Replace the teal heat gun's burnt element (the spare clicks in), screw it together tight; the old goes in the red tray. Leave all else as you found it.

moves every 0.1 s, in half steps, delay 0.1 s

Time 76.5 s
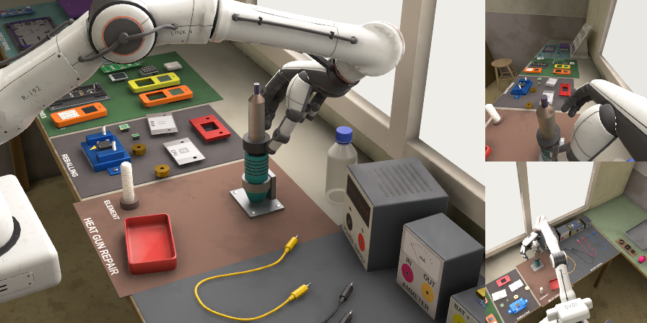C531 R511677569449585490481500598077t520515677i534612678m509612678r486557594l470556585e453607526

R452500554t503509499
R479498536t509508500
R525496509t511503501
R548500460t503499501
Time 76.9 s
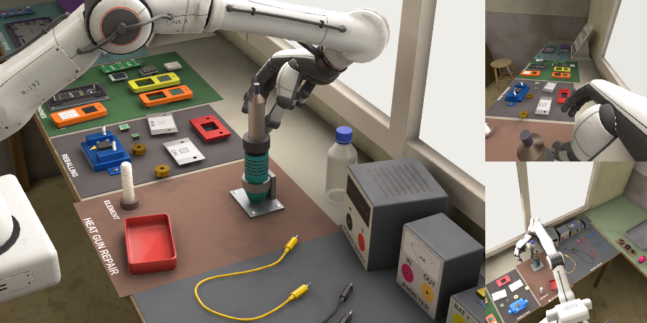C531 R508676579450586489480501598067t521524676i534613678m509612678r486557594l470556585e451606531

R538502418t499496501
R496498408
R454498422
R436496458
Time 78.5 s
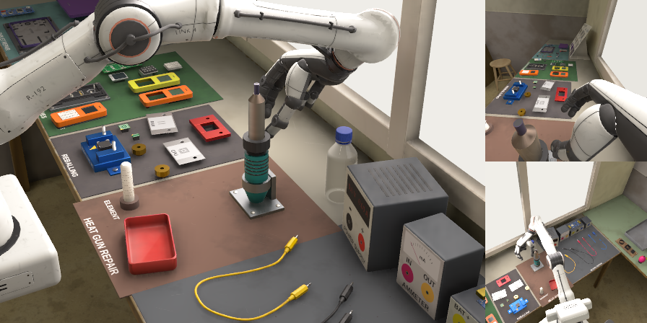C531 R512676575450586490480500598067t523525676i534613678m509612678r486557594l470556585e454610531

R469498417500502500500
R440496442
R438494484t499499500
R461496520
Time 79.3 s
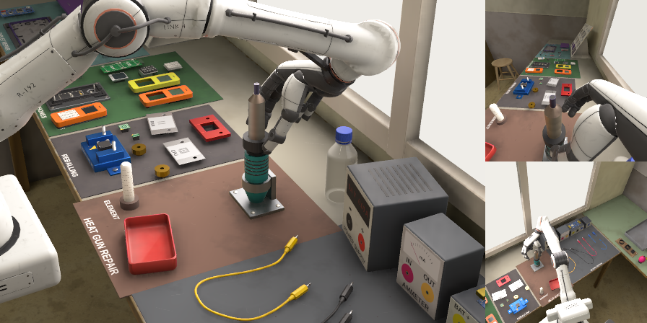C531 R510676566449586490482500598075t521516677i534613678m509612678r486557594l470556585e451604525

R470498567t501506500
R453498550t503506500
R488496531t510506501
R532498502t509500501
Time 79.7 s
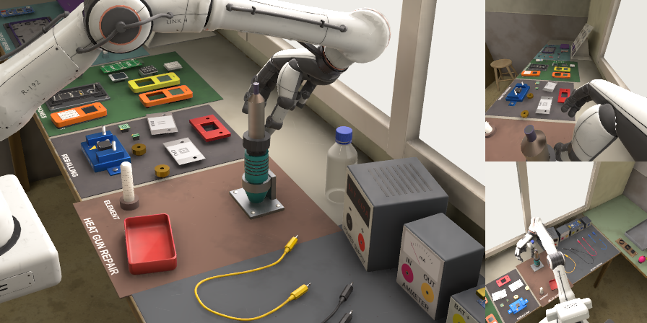C531 R506676578450586489480501598067t518524676i534613678m509612678r486557594l470556585e450605531

R548500452t502498500
R529500415t499497500
R486498409
R448498428
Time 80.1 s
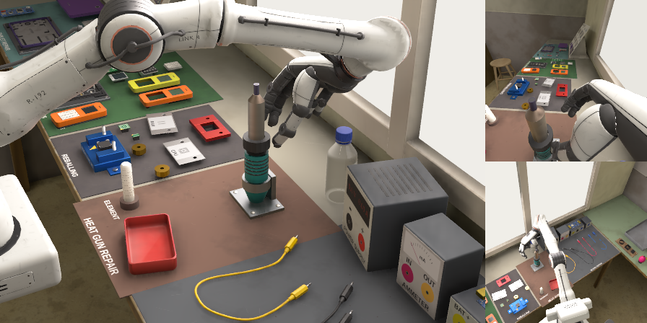C531 R514676567450586491482500598070t522521677i534613678m509612678r486557594l470556585e455611527

R453496456
R479498484
hold
hold
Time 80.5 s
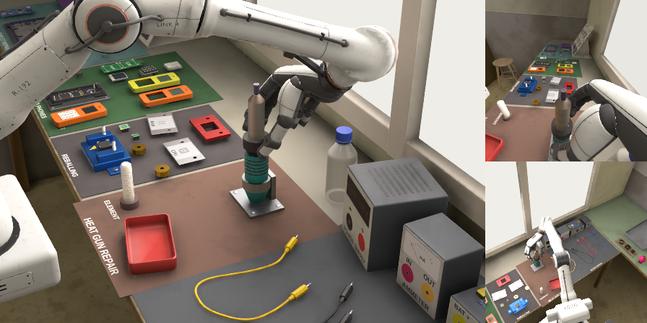C531 R507676559450586491482500598070t522521677i534613678m509612678r486557594l470556585e449601522

R476496515
R464498526
R501498527
R547498524
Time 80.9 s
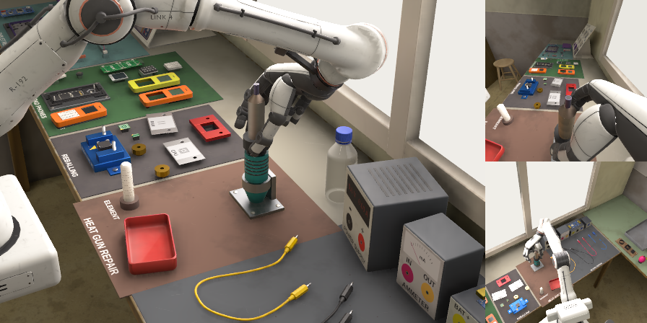C531 R503676562450586490481501598073t522518677i534613678m509612678r486557594l470556585e446598524

R550500544
R521500569t500505500
R477498566t501505500
R453498552t503507500
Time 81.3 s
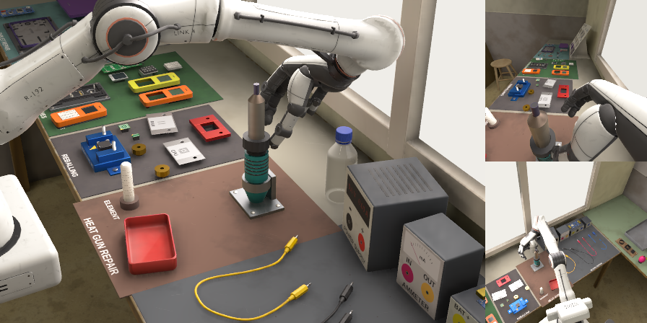C531 R511676573449585490481501598075t517517677i534613678m509612678r486557594l470556585e453609528

R479498533t509508500
R524498513t515507500
R546498462t506500500
R538500418t500497500
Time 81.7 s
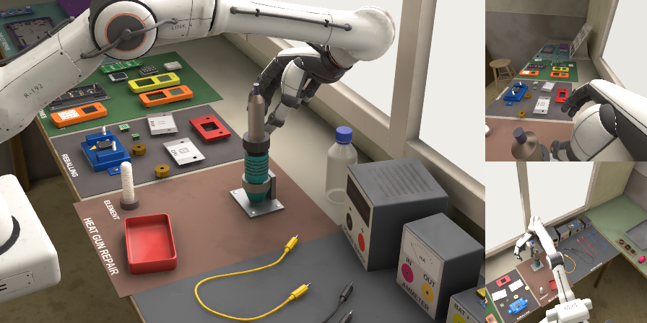C531 R511676578450586489481501598067t523524676i534613678m509612678r486557594l470556585e453608531

R496498408t498496501
R456498421t498497500
R438496457
R443498501
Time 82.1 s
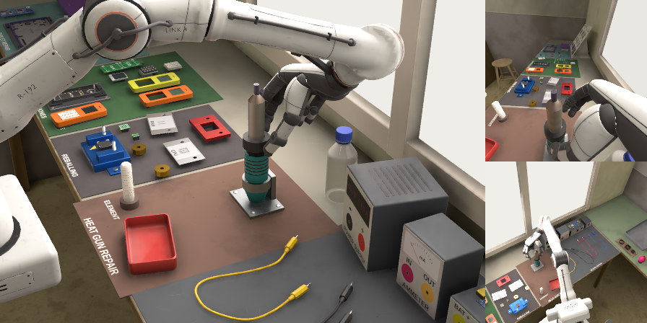C531 R508676560450586491482500598071t522520677i534613678m509612678r486557594l470556585e451605524

R481500526
R532498525
R551498534t499503500
R535500560
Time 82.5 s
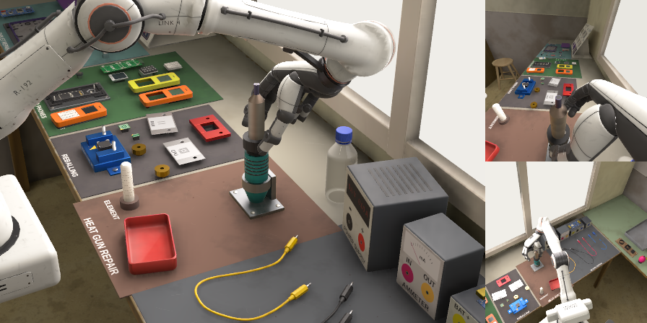C531 R509676564450586490482500598075t521516676i534613678m509612678r486557594l470556585e449602525

R495500571t500505500
R454498559t502506500
R465498539
R508498523t512504501
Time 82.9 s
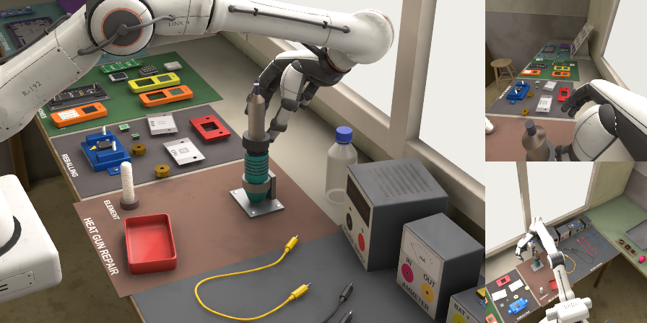C531 R507676577450586489480501598069t513523676i534613678m509612678r486557594l470556585e451606530

R542500483t508499501
R546500432t502498501
R514498407t499497500
R469498417
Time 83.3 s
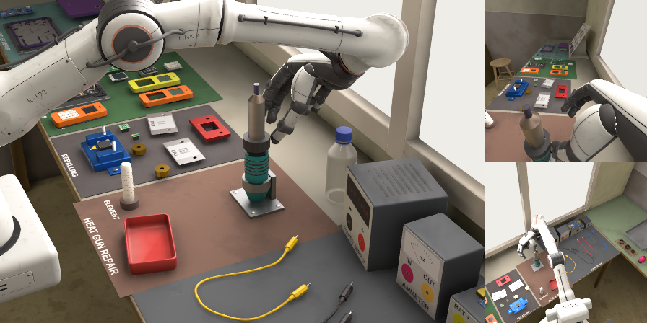C531 R514676569450586490481500598069t523522677i534613678m509612678r486557594l470556585e455612529

R445496442
R463496469
Rt499500500
R497500500
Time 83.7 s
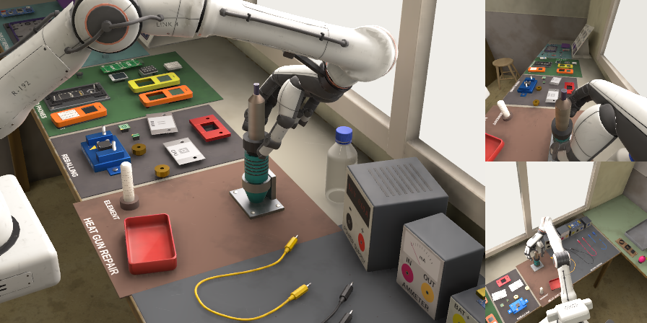C531 R507676559450586491482500598071t522520677i534613678m509612678r486557594l470556585e449601522

hold
R496496498500500497500t500504500i499496500m500497500
R494488500503498489500t500505500i499495500m500496500
R492478500503498480500t500505500i500495500m500496500
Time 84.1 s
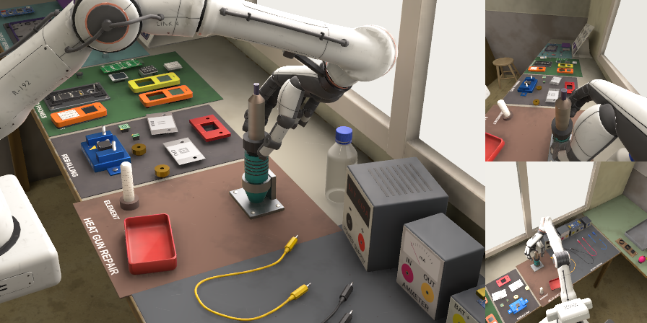C531 R507676559451587491482500598067t521522677i534610678m509611678r486557594l470556585e449601522

R490472498505498476500t500504500i500494500m500496500
R490470498505498476500t500504500i500494500m500496501
R490468498505498476500t500504500i500494500m500496501
R490466498506498478500t500504500i500494500m500495500
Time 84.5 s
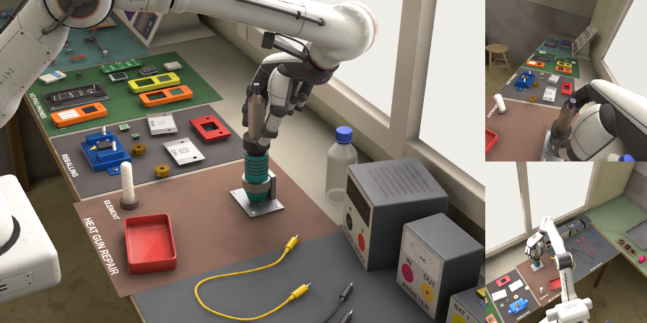C531 R506671559467594493480500598055t522528677i533603678m509606678r486557594l470556585e440591521

R490466498506496478500t500504500i500494500m500494500
R492468497505496476500t500504500i500494500m500494500
R490472498505498476500t500504500i500494500m500495500
R490478498505498476500t500504500i500494500m500494500
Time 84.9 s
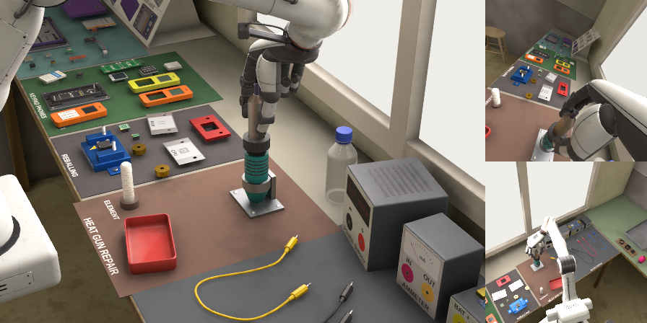C531 R506664559484599497478500597043t522532677i534595678m509598678r486557594l470556585e429582520

R493484498505498479500t499505500i500494500m500494500
R493488498505498482500t499505500i500494500m500494500
R496494498503498489500t500505500i500494500m500494500
Rt500505500i500494500m500494500
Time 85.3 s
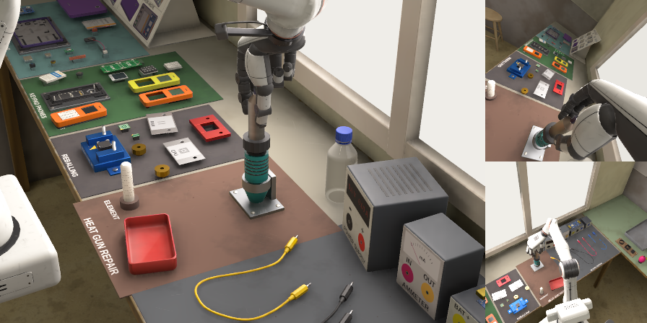C531 R505661559499600500476500597030t521538677i534588678m509591678r486557594l470556585e418577519

Rt500505500i500494500m500494500
Rt500501500i500499500m500494500
Rt500503499i499496499m500498499
Rt501513497i499492497m499495497r500501498l500500498
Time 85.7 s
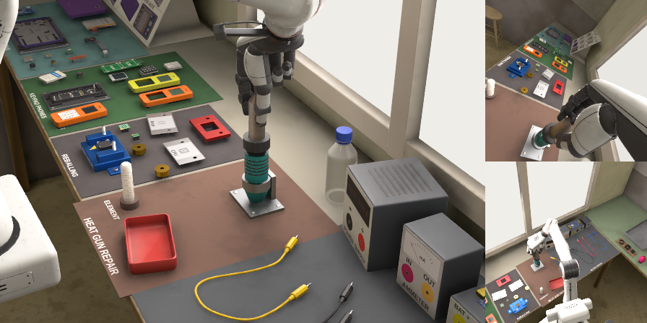C531 R505661559500600500476500597024t521540677i534585679m509585679r486557594l470556585e418576519

Rt502521494i498488496m499492496r500500496l501500496
Rr500500496
Rt502519495r500500496l501501496
Rr500500496l501501496
R497494500r500501496
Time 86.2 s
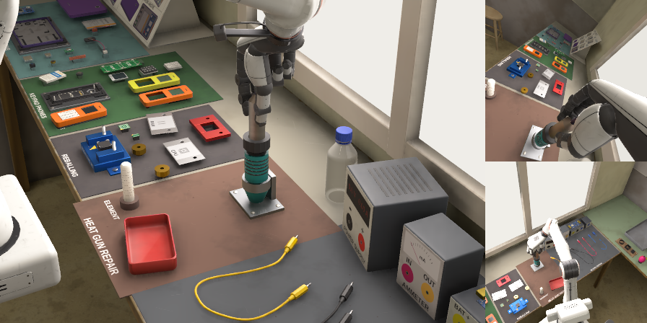C531 R505662559499600500476500597021t521542676i534584679m509585678r486557589l470556580e418576519

R496486498r500501496l500501497
R496480498r500501496l500501497
R499480499
R499480499t502519495i498488496r500501497l500501497
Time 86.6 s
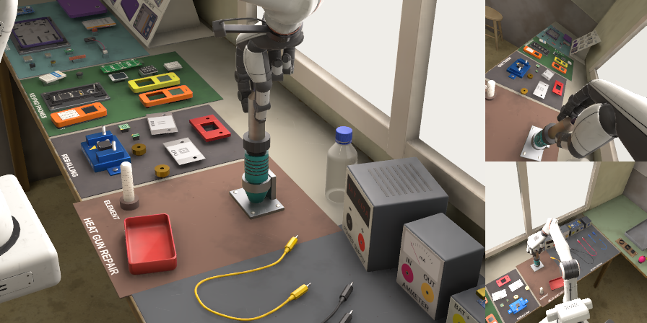C531 R505659559500600500476500597021t521542677i534584679m509584678r486558584l470558576e417576519

R497474500t503522494i497487496m500492497r499501497
R497462500t504524493i497485495m500491496r499502498l500501498
R497452500t505526492i496484494r499502498l500501499
R497448500r500502499
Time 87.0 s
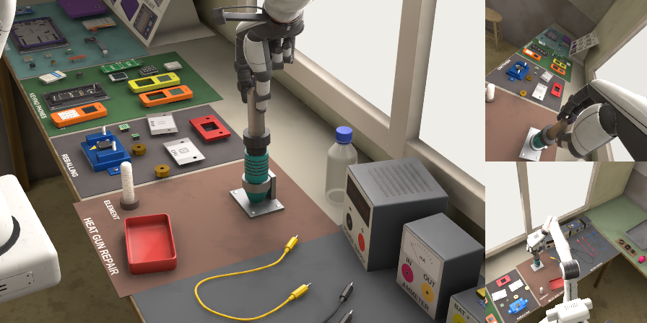C531 R505654559500600500476500597020t520543676i535585679m509583677r486559581l469559573e416576519

R497454500i496483494r500502499
R497464500
R499482499
R499494499
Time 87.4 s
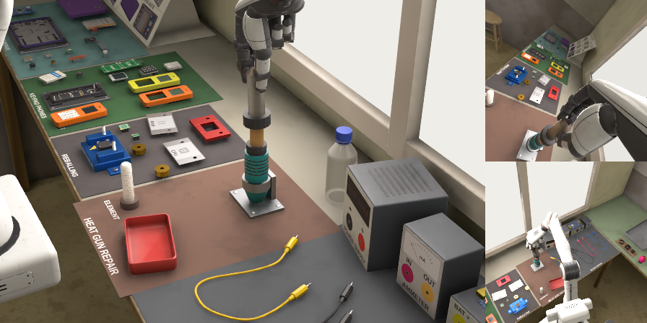C531 R505644559500600500476500597020t520543676i535584679m509583677r486561579l469560572e415575519

hold
hold
R497486500
R494472500
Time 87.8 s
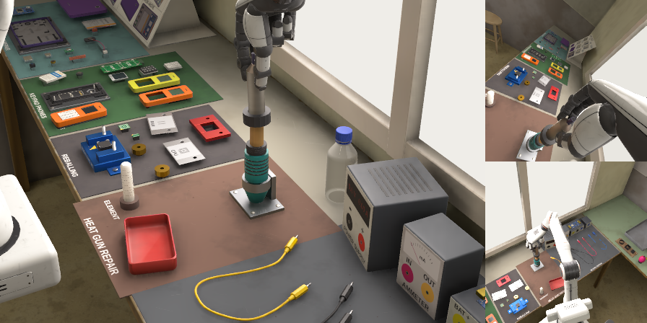C531 R505644559499600500476500597020t520543676i535584679m509583677r486561579l469560572e415575519

R494458500
R496448498
R495434494
R491432484t506525492
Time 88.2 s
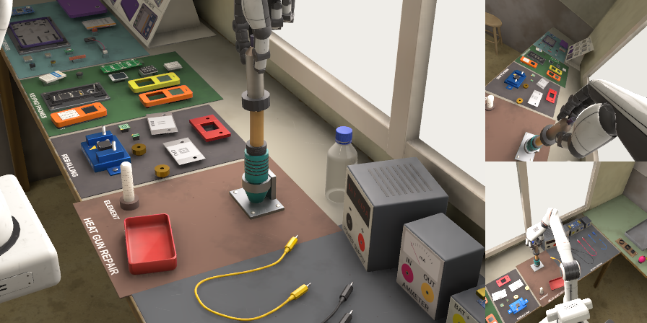C531 R504634559500600500476500597020t520543676i535584679m509583677r486561579l469560572e415575519

R480462456
R470504424
R463532408
R462546407i496481493
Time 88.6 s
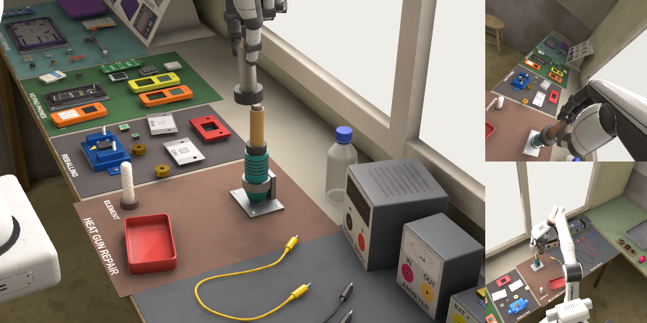C531 R500629548500600501476500597019t521543676i535585679m509583677r486561579l469560572e411573516

R464558415
R470566427
R480576453497500500500
R489588474
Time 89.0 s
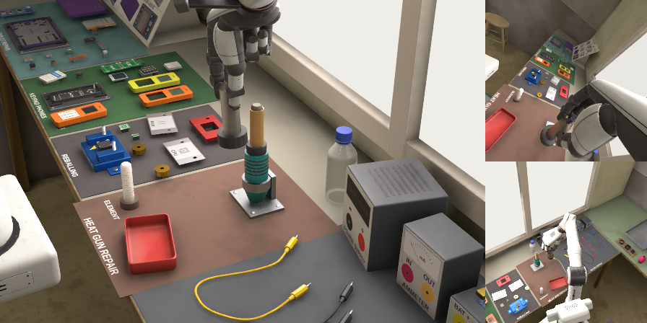C531 R493642531501600501476499597019t521543676i535585679m509582677r486561579l469560572e404571513

R496590493
R497592497
R497588500
R497586500m500493497
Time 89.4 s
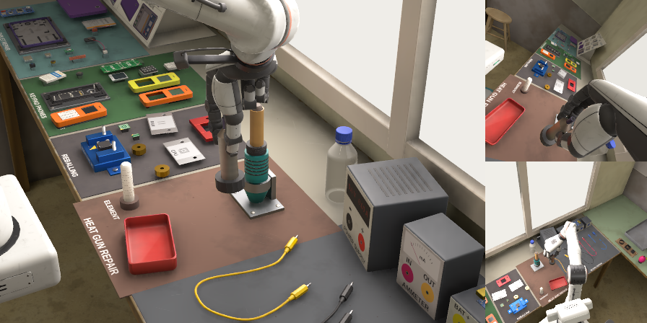C531 R493662529500600500476500597019t521543676i535585679m509582677r486561579l469560572e406572512

R497588500
R499584499
R499572499
R497554500
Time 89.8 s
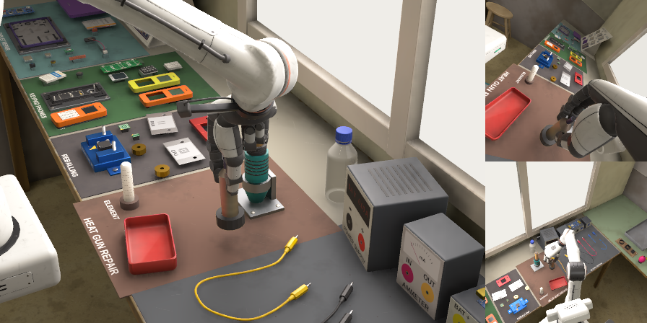C531 R493681529499600500476500597019t521543676i535585679m509583677r486561579l469560572e412574511

R497528500
hold
hold
Rt504518495i496484494m500496499
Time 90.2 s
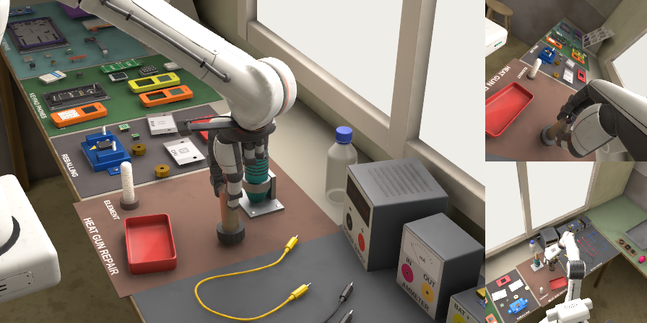C531 R493687529500600500476500597019t521543676i535585679m509583677r486561579l469560572e415575511

Rm500497499
hold
hold
R500510500t504515496i497486495m500498499
R500522500t504513497i497487496m500499500
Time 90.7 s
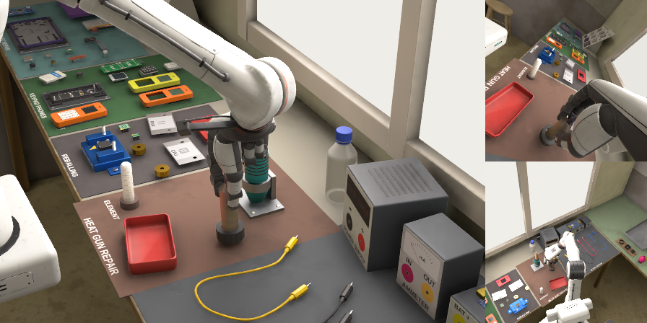C531 R493687529500600500476500597020t521543676i534585679m509583678r486561579l469560572e414575511

R499530501t504511497i497488496
R497526500i497489496
R497514500t503511498m500499500
hold
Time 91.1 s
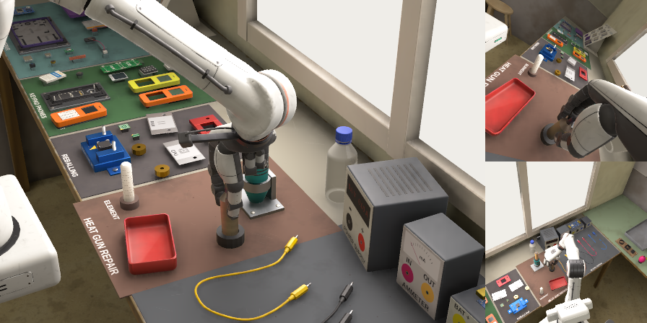C531 R493692529500600500476500597021t522542677i534585679m509583678r486561579l469560572e417576510

hold
Rt502514497
Rt502510498i499492498
Rt501503499i500497499
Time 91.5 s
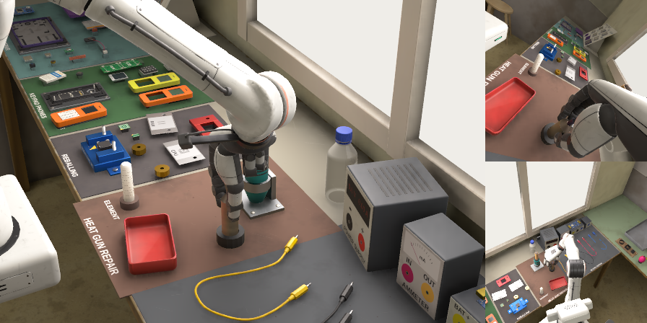C531 R493692529501600500476500597022t522541677i533584678m509583678r486561579l469560572e417576510

R497502500t501499500i500501500m500501500
Rt501499500i499501500
R497498500t501498500i499502500m500503500
R497480500t500498500i500502500m500503500
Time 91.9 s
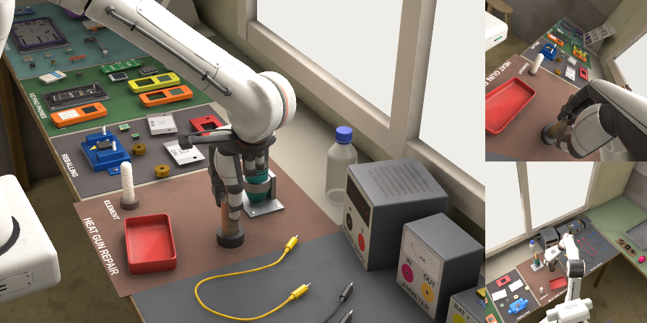C531 R493692529501600500476500597025t522539677i534586679m509584678r486561579l469560572e417576510

R497460500t500495500i500507500m500508500r500499502l500499502
R497438500t500492500i500513500m500514500l500500504
R499424499t500488500i500516500m500517500r500497508l500498505
R499418499t500490500i500513500m500514500r500498506l501497508
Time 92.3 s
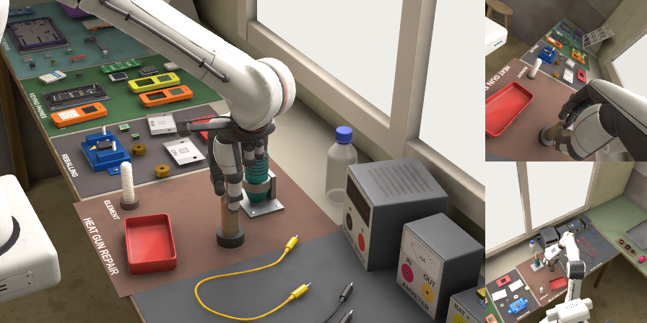C531 R493685529501600500476500597038t522534677i533593679m509593678r486560581l468559574e413574511

R499418501t499495500
R501418504t499500500r500500503l501500504
R504420510r500500503l501500503
R510430531r500500503
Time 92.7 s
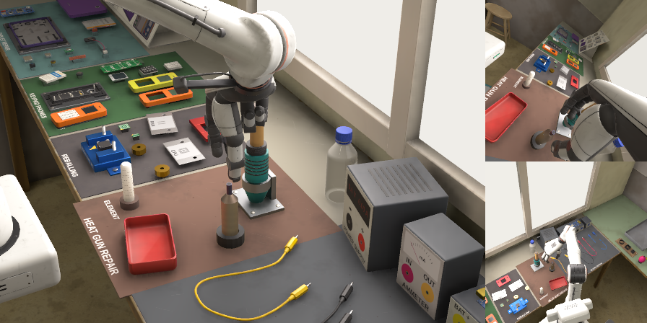C531 R493667529501600500476500597060t521525677i533606679m509607678r486558588l469556582e407572512

R521444554r500500503
R530462573r500500503
R536474585
R536480587r500499502
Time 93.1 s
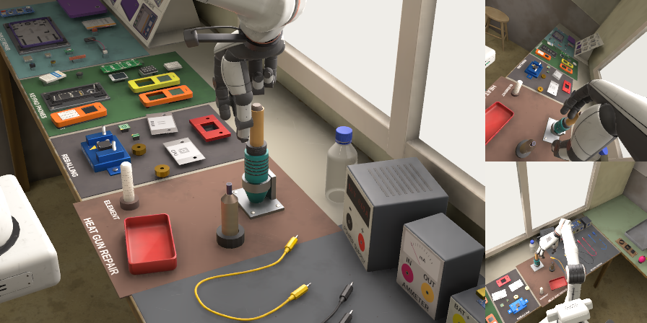C531 R497654540500600499476501597059t521526677i533606679m509607678r486558592l470556584e408572514

R533484582
R524496560
R514508536
R505508517
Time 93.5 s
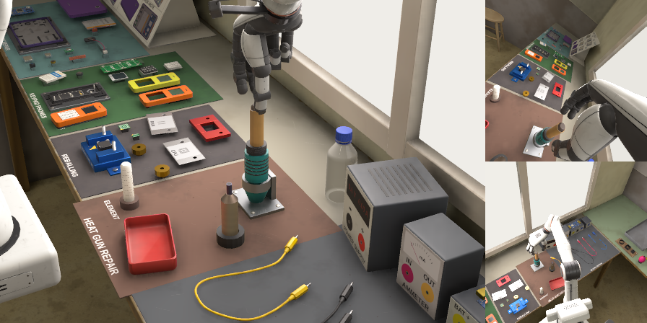C531 R504652556500600499476501597059t521526677i533606679m509607678r486557594l470556584e415575518

hold
hold
hold
R499510499t500504500i500495500m500497500
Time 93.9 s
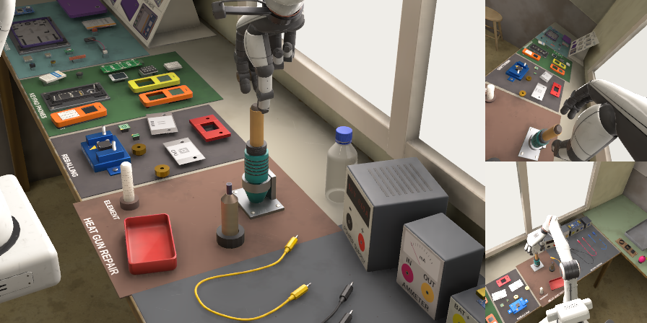C531 R505653559500600500476500597059t521526677i533606679m509607678r486557594l470556584e416575519

R499522499t500506500i500493500m500495500
R497528500t500506500i500493500m500495500
R497528500t500506499i500493499m500495500
R497526500t500505499i500493499m500495500
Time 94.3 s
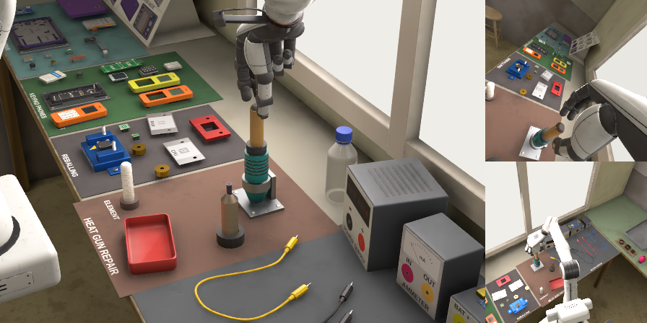C531 R505657559500600500476500597049t521531677i533600679m509602678r486557594l470556584e417576519

R499526499t500505500i500494500m500495500
R499522499i500495500m500495500
R499520499t500503500i500495500m500495500
R497514500t500505500i500494500m500495500
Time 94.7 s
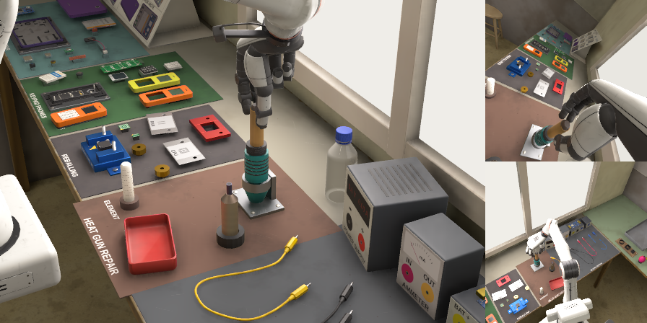C531 R505663559500600500476500597036t521537677i533592678m509596678r486557594l470556584e418576519

R497508500500502500500t500505500i500495500m500495500
R499502499t500505500i500495500m500495500
Rt500505500i500494500m500495500
Rt500505500m500495500
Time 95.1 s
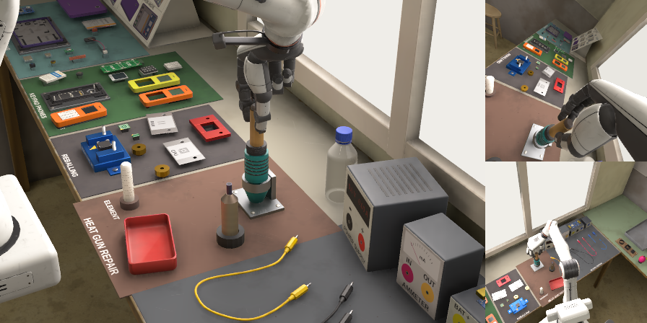C531 R505665559500600500477500597024t521542677i533585678m509589678r486557594l470556584e418576519

Rt500500499i500500499m500495500
Rt500499500m500495500
Rm500495500
Rt500502500i500498500m500499500
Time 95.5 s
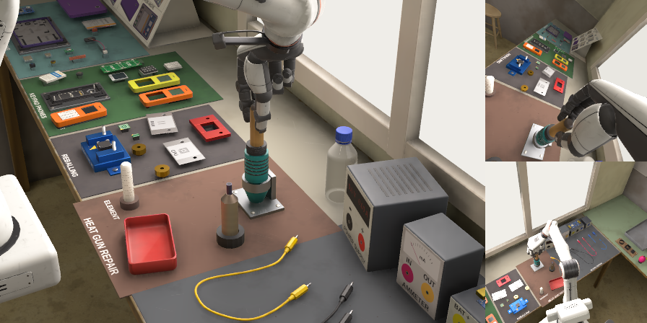C531 R505665559500600500477500597020t521543677i534585678m509583678r486557594l470556584e418576519

Rt501507498i499496499m500498498r500500498l500500499
Rt501509498m500498498r500500496l501500496
Rt501507498i499496499m500497498r500500496
R497494500t500507499i499495499m500496499r500500496l501501496
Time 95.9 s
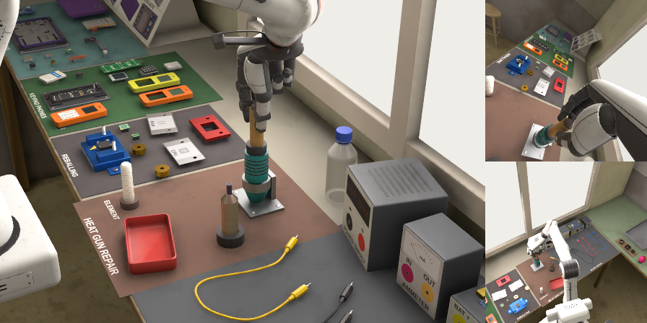C531 R505665559500600500477500597018t521544676i534584678m509582678r486557592l470556583e418576519

R497478500r500500496l501501497
R499456499r500500496l501501497
R499436499t501508498r500501496l500501497
R497424500r500501496l500501497
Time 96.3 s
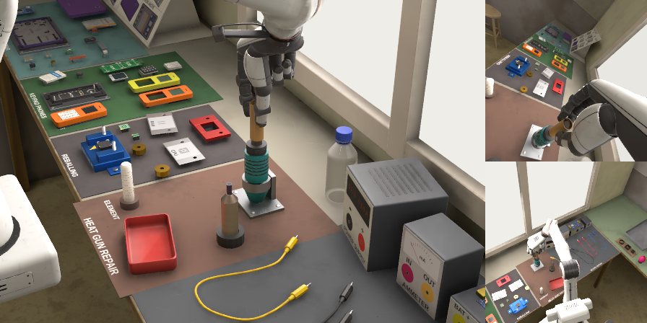C531 R505661559500600500477500597017t521544677i533584678m509582678r486557587l470557578e417576519

R496420498
R496420498t501508498r499501497l500501497
R489426502t501509497i499495498m499496498r499501497
R477442505t501510497i499494498r499502498
